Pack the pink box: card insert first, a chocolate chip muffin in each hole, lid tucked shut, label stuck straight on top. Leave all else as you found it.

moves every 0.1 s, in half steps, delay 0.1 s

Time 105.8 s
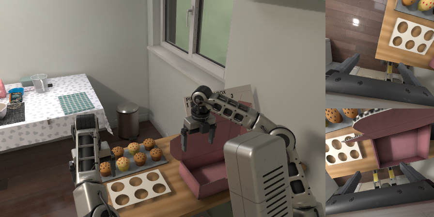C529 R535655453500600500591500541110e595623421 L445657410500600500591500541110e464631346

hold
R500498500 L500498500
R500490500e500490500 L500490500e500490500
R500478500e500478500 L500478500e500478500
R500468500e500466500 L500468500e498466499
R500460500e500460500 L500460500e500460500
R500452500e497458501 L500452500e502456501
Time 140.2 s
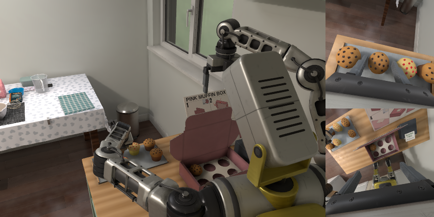C529 R554600464500600500597500523110e607568420 L446698500478585548591500541067e459633404

L500506500
hold
L500500500500500500497
L500500500
L500500500500500500497
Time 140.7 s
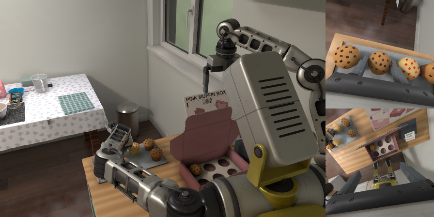C529 R554600464500600500597500523110e607568420 L446699500478585548591500541061e459634404

hold
L500496500
L500482500500500500497
L500462500
L503434497500500500497
L510416491
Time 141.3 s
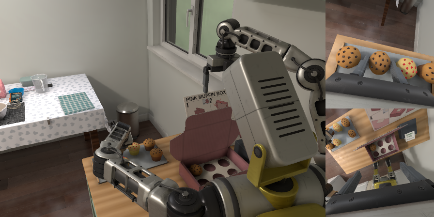C529 R554600464500600500597500523110e607568420 L446695500478585548591500541058e458633404

L531428469500500500497e474456467
L557456447e468462456
L571480431500500500497e467474451
L574492428
L575500426498500499497
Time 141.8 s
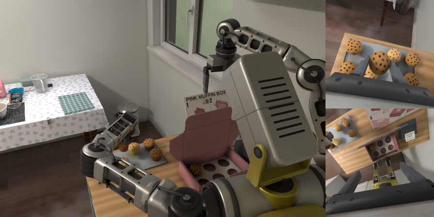C529 R554600464500600500597500523110e607568420 L455681492478585548591500541055e452623395

L577498426
L577498426500500500497
L577498426
L577498426499500497497e498490493
L577498426
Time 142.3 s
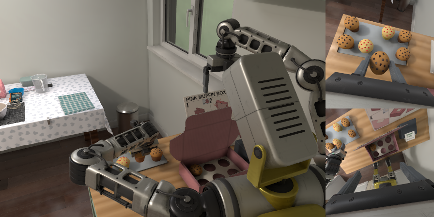C529 R554600464500600500597500523110e607568420 L478680471478584549591501541053e447622387

L580498430500500500497
L584498436
L593500458498500499497
L600500484e549486574
L602500513
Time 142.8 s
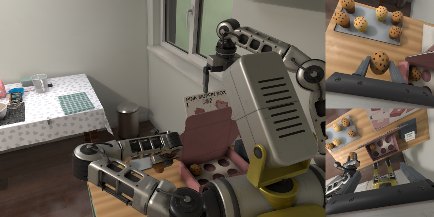C529 R554600464500600500597500523110e607568420 L500679455478584549591500541051e450621392

L599500533500500500497
L598502539
L598502541e586502571
L598500541e590500562
L598500541500500500497e593500552
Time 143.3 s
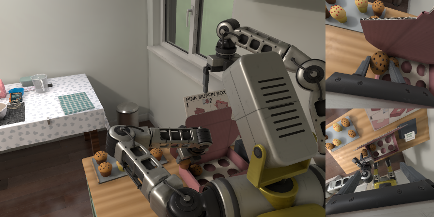C529 R554600464500600500597500523110e607568420 L526679462478585548591500541050e471619414

L596500541e594504544
L595500542e591510537
L597500543e596506530
L598502541501502498500
L596500541
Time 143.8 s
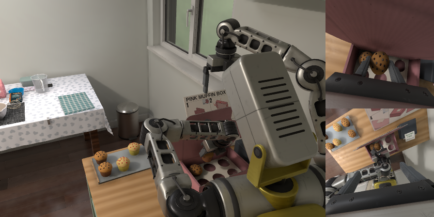C529 R554600464500600500597500523110e607568420 L552679474478585548591501542050e496621426

L590500538
L570500531
L545498521
L521498512
hold
